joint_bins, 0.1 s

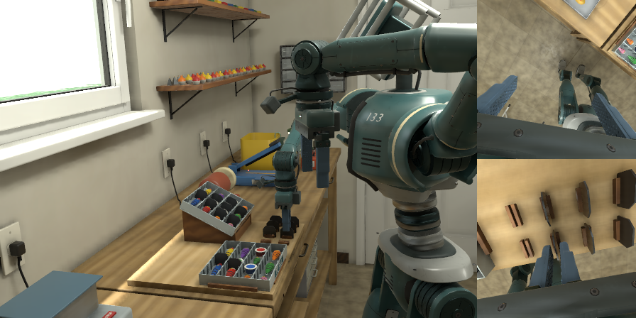R joints 90 79 -121 137 -114 69 -97, 271 -293 59, 0 0 -100, -36 -93 0, 12. L joints -6 127 31 122 -47 87 -136, 314 274 375, 0 0 -100, 0 -100 0, 110. Torso joints 496. Base. Camera 517 1134 603, -7 -97 -22, -100 8 -5

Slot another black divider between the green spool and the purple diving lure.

127 127 128 127 127 127 128 28 128 128 128 128 128 128 128 255 128 128 128 128
